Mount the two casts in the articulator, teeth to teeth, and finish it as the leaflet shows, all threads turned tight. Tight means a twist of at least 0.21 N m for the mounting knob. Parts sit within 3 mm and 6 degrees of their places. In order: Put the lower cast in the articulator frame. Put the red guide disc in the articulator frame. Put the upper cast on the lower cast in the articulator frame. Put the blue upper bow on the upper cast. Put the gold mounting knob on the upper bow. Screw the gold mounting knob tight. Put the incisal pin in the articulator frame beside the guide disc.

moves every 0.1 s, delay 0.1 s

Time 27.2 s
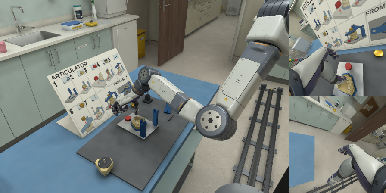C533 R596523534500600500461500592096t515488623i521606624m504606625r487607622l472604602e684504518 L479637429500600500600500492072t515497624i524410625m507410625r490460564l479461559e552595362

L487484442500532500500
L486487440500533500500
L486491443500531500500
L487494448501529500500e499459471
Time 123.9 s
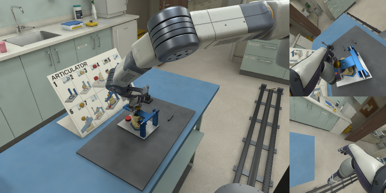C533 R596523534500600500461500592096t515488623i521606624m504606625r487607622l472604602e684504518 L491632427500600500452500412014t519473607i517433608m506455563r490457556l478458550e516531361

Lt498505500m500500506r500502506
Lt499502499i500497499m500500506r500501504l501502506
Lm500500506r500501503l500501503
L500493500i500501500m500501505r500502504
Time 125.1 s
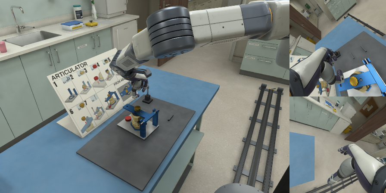C533 R596523534500600500461500592096t515488623i521606624m504606625r487607622l472604602e684504518 L495621445500600500451500413021t517479606i517428607m506457574r490460566l478460559e515531364

L513502557
L512504551500501501500
L510505544
L507506535501501500500
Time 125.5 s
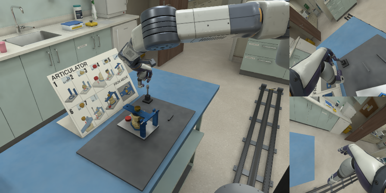C533 R596523534500600500461500592096t515488623i521606624m504606625r487607622l472604602e684504518 L500622468500600500449499414021t517479606i517428607m506457574r490460566l479460559e510533382

L506506527
L504507518
L503507511
L501506506
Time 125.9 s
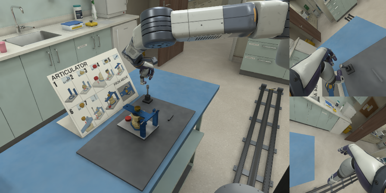C533 R596523534500600500461500592096t515488623i521606624m504606625r487607622l472604602e684504518 L503625479500600500449500414021t517479606i517428607m506457574r490460566l479460559e510535393

L501503504
L500502501
L500501500
hold
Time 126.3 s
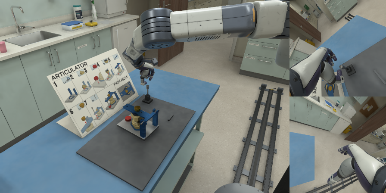C533 R596523534500600500461500592096t515488623i521606624m504606625r487607622l472604602e684504518 L503626480500600500449500414021t517479606i517428607m506457574r490460566l479460559e510536395

hold
L499505500499501500500t500498500
L499510500t500494499i501506498m500500499r500500499l500500499
L500514500t500496500i501504500m500500501r500501500l500501500
L500514500t500493498i501507498m500500499r500500499l500500499
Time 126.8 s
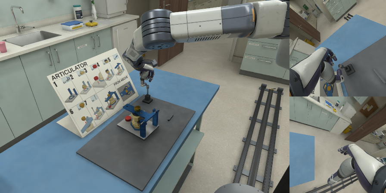C533 R596523534500600500461500592096t515488623i521606624m504606625r487607622l472604602e684504518 L503629480500600500448500415017t517475606i517431607m506456574r490460566l479460559e510537396

L500512500t500500501i500500502m500500501r500500501l500500501
L500510500t500496499i501506499m500500499r500499499l500500499
L500508500t500502501i500498501m500500501r500500501l500500501
L500506500
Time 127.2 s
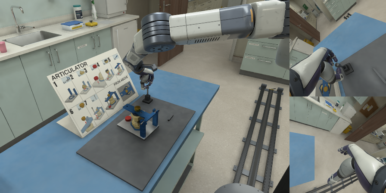C533 R596523534500600500461500592096t515488623i521606624m504606625r487607622l472604602e684504518 L503634480500600499448499415011t517472605i518435607m506457574r490460566l479461559e510540398

Lt500503501i499496501
L500502500
Lr500500499
hold
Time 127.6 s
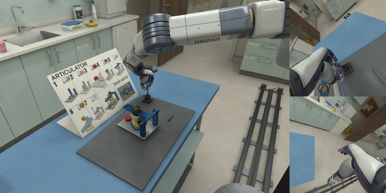C533 R596523534500600500461500592096t515488623i521606624m504606625r487607622l472604602e684504518 L503635480500600500448500415015t517474606i517432608m506457574r490460567l478461560e510541399

Lt500495500i500505500
hold
hold
Li500505500
Li500505500
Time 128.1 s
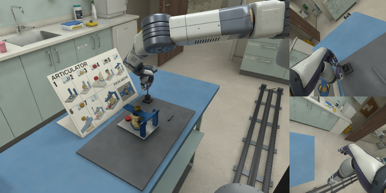C533 R596523534500600500461500592096t515488623i521606624m504606625r487607622l472604602e684504518 L503635480500600500448500415008t517470606i518436608m506457574r490460566l478461560e510541399

Lt500499500
Lt501497500i501505500
Lt500500499i500501499
Lt501497498i501504498m500500498r500500499l500500498
Lt500494497i501506496m500500497r500500497l501500497
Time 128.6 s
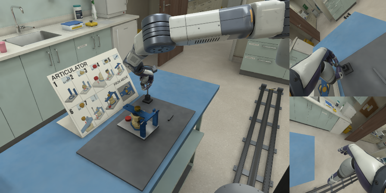C533 R596523534500600500461500592096t515488623i521606624m504606625r487607622l472604602e684504518 L503635480500600500448500415005t517469606i518441608m507457574r490460566l478461560e510541399

Lt501493497m500500497
Lt500493497i501508496m500500497r500500497l501499497
Lm500500497r500500497
Lm500500497l500500498
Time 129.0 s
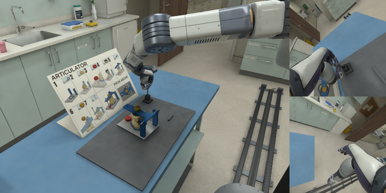C533 R596523534500600500461500592096t515488623i521606624m504606625r487607622l472604602e684504518 L503635480500600500448500415003t518467606i518441608m507456571r490460562l479460556e510541399

Lm500500497r500500497l500500498
L499498500
L499491500i502509496m500500497r500499497l500499498
L500482499
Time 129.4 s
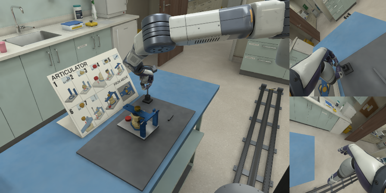C533 R596523534500600500461500592096t515488623i521606624m504606625r487607622l472604602e684504518 L503635480500600500448500415003t518467606i518441608m507456567r490460559l479460554e510541399

L501477499m500500497r500499498l500499498e498485493
L499475498
L494473489500501500500
L489471478i501509495m500499498r499499499l500499499
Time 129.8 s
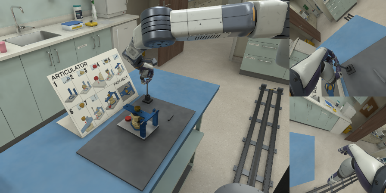C533 R596523534500600500461500592096t515488623i521606624m504606625r487607622l472604602e684504518 L502625479500600500448500415003t517467606i519441608m507456564r490459557l478459552e510535396

L480472464500502500500
L474476452500503500500
L471481445500504499500r500498499
L471485446500504499500
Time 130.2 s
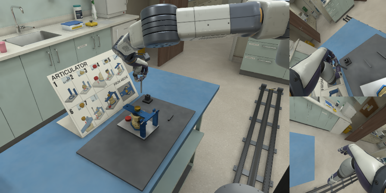C533 R596523534500600500461500592096t515488623i521606624m504606625r487607622l472604602e684504518 L493614463499600500445500416004t517467606i518441608m507455563r490458556l478458551e510531381

L474490452499504500500
L477494458499503500500
L482498467
L487501475500501500500
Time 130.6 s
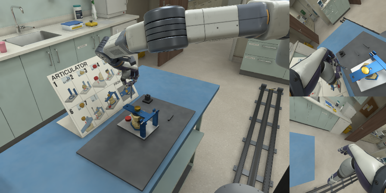C533 R596523534500600500461500592096t515488623i521606624m504606625r487607622l472604602e684504518 L483610443500600500441500419004t517467606i518441608m507455562r490457556l478458551e513530370

L491504484
L494505489499501500500
L497504495
L498503498
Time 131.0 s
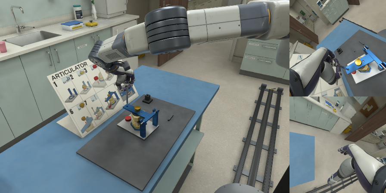C533 R596523534500600500461500592096t515488623i521606624m504606625r487607622l472604602e684504518 L479612437500600500440500420004t517467606i518441608m507455562r490457556l478458551e514530367

hold
hold
hold
L500501500501500499500
L500503500502500499500
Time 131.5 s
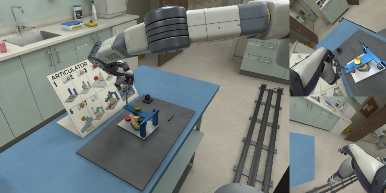C533 R596523534500600500461500592096t515488623i521606624m504606625r487607622l472604602e684504518 L479612436500600500440500420004t517467606i518441608m507455562r490457556l478458551e514531368

L500505500502500499500
L500505500502500499500
L500505500
L500505500
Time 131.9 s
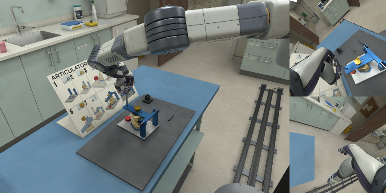C533 R596523534500600500461500592096t515488623i521606624m504606625r487607622l472604602e684504518 L479614436501600502440503420004t517467606i518441608m507455562r490457556l478458551e513531368

L500506500
L500506500
L500505500
L500504500
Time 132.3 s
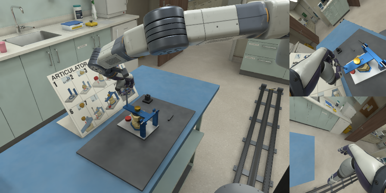C533 R596523534500600500461500592096t515488623i521606624m504606625r487607622l472604602e684504518 L479617436501600503440503420004t517467606i518441608m507455562r490457556l478458551e513531370

L500503500
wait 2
L500500500
hold
L500503500
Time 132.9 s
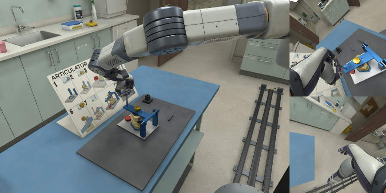C533 R596523534500600500461500592096t515488623i521606624m504606625r487607622l472604602e684504518 L479618436501600503440503420004t517467606i518441608m507455562r490457556l478458551e513532370

L500509500
L500514500
L500517500
L500518500
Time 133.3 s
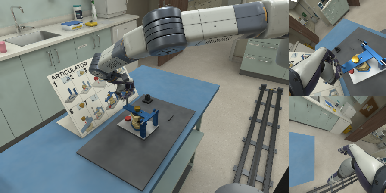C533 R596523534500600500461500592096t515488623i521606624m504606625r487607622l472604602e684504518 L479622436501600503440503420004t517467606i518441608m507455562r490457556l478458551e512532372

L500519500
L500518500
L500514500
L500510500
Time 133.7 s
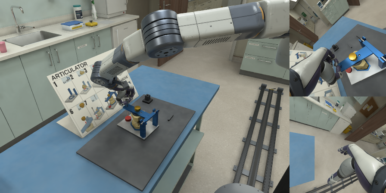C533 R596523534500600500461500592096t515488623i521606624m504606625r487607622l472604602e684504518 L479630437502600503440503420004t517467606i518441608m507455562r490457556l478458551e512535377

L500507500
L500504500
Lt500495498i502509494
L500501500
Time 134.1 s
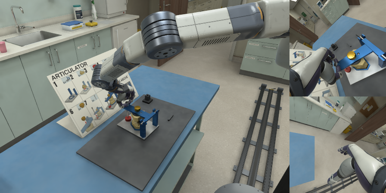C533 R596523534500600500461500592096t515488623i521606624m504606625r487607622l472604602e684504518 L479632437501600503440503420004t517467606i518441608m507455562r490457556l478458551e511536378

hold
L500501500
Lt500497499i501507496
Lt500496499i501508496
Lt501495498i502509495
Lt501494498
Lt500497499i501505498
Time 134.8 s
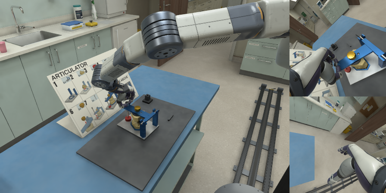C533 R596523534500600500461500592096t515488623i521606624m504606625r487607622l472604602e684504518 L479632437501600503440503420004t518467606i518441608m507455562r490457556l478458551e511536378

L500500500t499500500i499500500
Lt500502500i499498500
Lt500505500i499496499
Lt500508500i499492499m500501503r500501502l500501501
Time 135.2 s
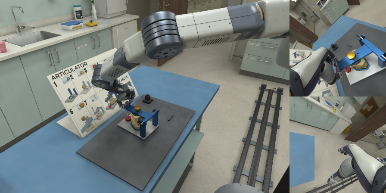C533 R596523534500600500461500592096t515488623i521606624m504606625r487607622l472604602e684504518 L479632436501600503440503420006t517468606i518439608m507455562r490457556l478458551e511536378

Lm500501506r500504504l501502505
Lt500502500r500501505l500502503
Li500499500m500500506r500501503l501502505
L500494500m500500506r500499505l500500503
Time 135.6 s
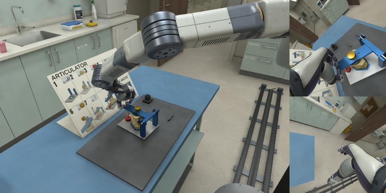C533 R596523534500600500461500592096t515488623i521606624m504606625r487607622l472604602e684504518 L479632437501600503440503420015t517475606i517432608m507456568r490459560l478460554e511536378

L500485500
L501476500l500500502
L504471500m500500502r500500502
L510468500
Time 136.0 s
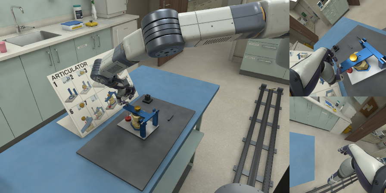C533 R596523534500600500461500592096t515488623i521606624m504606625r487607622l472604602e684504518 L479625437501600503440503420014t517474606i517432608m507457573r490459564l478460558e512534375

L518469501r500501501l501500501
L522474502r500501501
L520481501
L516487501
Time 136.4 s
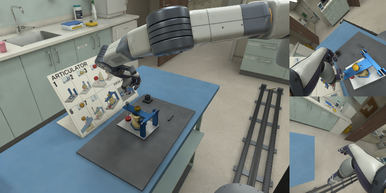C533 R596523534500600500461500592096t515488623i521606624m504606625r487607622l472604602e684504518 L487613437501600503440503420014t517474606i517432608m507457575r490460566l479460559e515530364

L511491501
L507494501
L505497501e502502497
Le501502499
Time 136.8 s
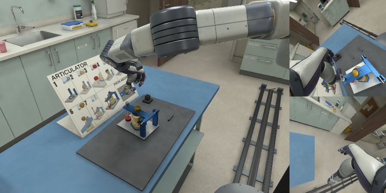C533 R596523534500600500461500592096t515488623i521606624m504606625r487607622l472604602e684504518 L491610437501600503440503420014t517474606i517432608m507457575r490460566l479460559e517529360

L501500499
hold
hold
hold
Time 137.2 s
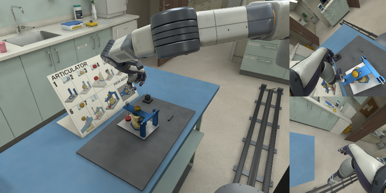C533 R596523534500600500461500592096t515488623i521606624m504606625r487607622l472604602e684504518 L492610437501600503440503420014t517474606i517432608m507457575r490460566l479460559e517530359

hold
hold
hold
hold
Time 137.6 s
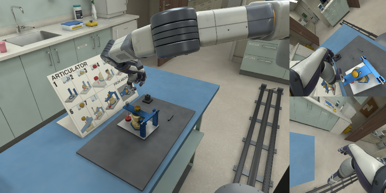C533 R596523534500600500461500592096t515488623i521606624m504606625r487607622l472604602e684504518 L492610437501600503440503420014t517474606i517432608m507457575r490460566l479460559e517530359

hold
hold
hold
hold
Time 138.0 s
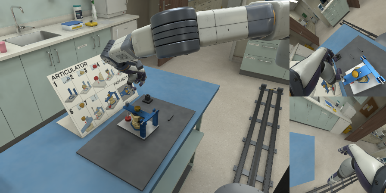C533 R596523534500600500461500592096t515488623i521606624m504606625r487607622l472604602e684504518 L492610437501600503440503420014t517474606i517432608m507457575r490460566l479460559e517530359

done
